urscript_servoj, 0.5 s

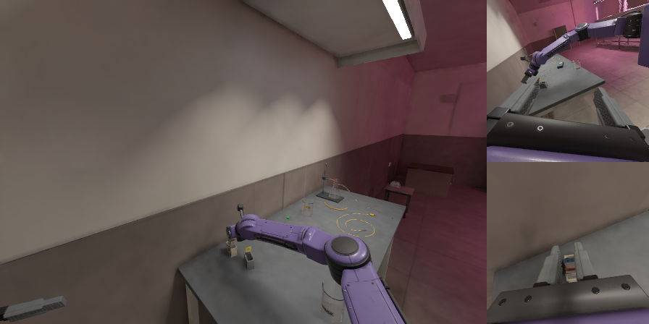R joints 106 57 58 68 -102 -31 -130, 744 -493 979, 81 -15 -57, -18 -98 0, 24. L joints 123 37 42 85 58 -87 68, 517 58 1124, -25 -97 -7, -86 26 -43, 94. Torso joints 719. Base. Camera 123 -59 1488, 76 -61 -23, -63 -78 0
servoj([1.8519, 0.9901, 1.0102, 1.1940, -1.7750, -0.5332, -2.2646]) # right
rq_move(189) # right
servoj([2.1496, 0.6372, 0.7284, 1.4917, 1.0166, -1.5100, 1.1831]) # left
rq_move(0) # left
set_torso([0.719])
set_base([0.000, 0.000, 0.0000])

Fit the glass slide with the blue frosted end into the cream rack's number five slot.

servoj([1.8281, 0.9827, 0.9969, 1.1895, -1.8199, -0.5000, -2.2273]) # right
rq_move(196) # right
set_base([0.000, 0.000, -0.0001])
